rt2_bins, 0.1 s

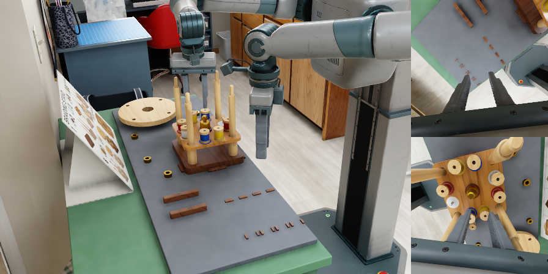R 573 -18 180, -4 -13 -99, 93 -37 1, 41. L 525 367 213, 0 0 -100, -51 -86 0, 45. Base. Camera 917 1204 749, -25 -84 -48, -95 31 -5

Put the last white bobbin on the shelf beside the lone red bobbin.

0 120 111 128 128 129 122 173 128 128 128 128 128 128 166 128 128 128
